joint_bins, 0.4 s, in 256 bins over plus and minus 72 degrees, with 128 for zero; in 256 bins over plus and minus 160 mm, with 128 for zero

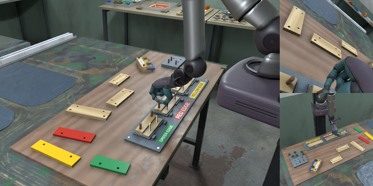R joints -7 54 9 137 18 -55 -6, 401 76 51, 10 -1 -100, 100 -1 10, 0, tips 17 35 106, 19 53 108, 7 45 63, -10 43 56, -22 42 51. Torso joints 778. Base. Camera -96 808 602, 55 -67 -50, -77 -64 1

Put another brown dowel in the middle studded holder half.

128 128 128 128 128 128 128 7 127 121 130 127 135 130 128 128 128 128 128 128 128 128 128 128 128 128 128
